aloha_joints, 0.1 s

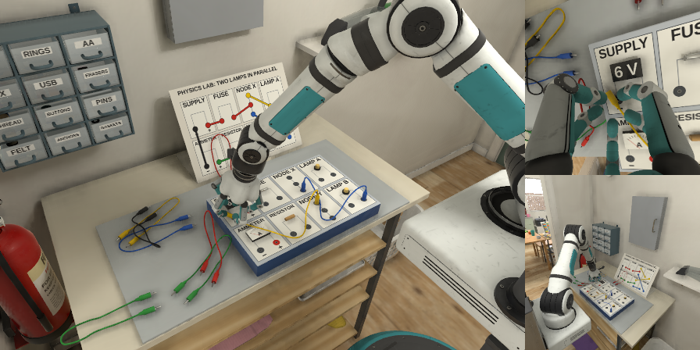R joints -41 43 100 -13 21 -152, 540 389 86, 26 12 -96, -87 -39 -29, 36, tips 0 -26 134, 24 -8 144, 15 21 133, -15 21 133, -23 -8 143. Torso joints 729. Base. Camera -129 710 811, 66 -41 -63, -52 -85 1
[-0.712, 0.751, 1.742, -0.221, 0.371, -2.657, 0.23, 0.000, -0.026, 0.134, 0.024, -0.008, 0.144, 0.015, 0.021, 0.133, -0.015, 0.021, 0.133, -0.023, -0.008, 0.143, 0.729, 0.000, 0.000, 0.000]

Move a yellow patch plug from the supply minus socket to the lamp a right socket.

[-0.712, 0.751, 1.742, -0.221, 0.371, -2.657, 0.23, 0.000, -0.026, 0.134, 0.020, -0.006, 0.142, 0.016, 0.021, 0.133, -0.015, 0.021, 0.133, -0.020, -0.007, 0.142, 0.729, 0.000, 0.000, 0.000]
